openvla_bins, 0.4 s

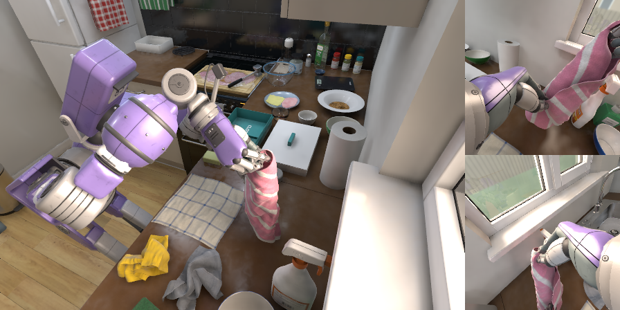R 64 6 566, 72 35 60, 18 74 -65, 0, tips 16 42 124, 22 52 126, 4 47 125, -13 46 122. L 47 69 735, 27 96 -8, -95 25 -17, 0, tips 15 -40 125, 21 -49 125, 5 -49 126, -13 -47 121. Base. Camera 754, -5 -75 -66

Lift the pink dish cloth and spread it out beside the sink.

123 135 128 115 97 107 0 128 128 128 128 128 128 128 128 128 128 128 128 133 105 135 141 143 140 0 128 128 128 128 128 128 128 128 128 128 128 128 128 128 128
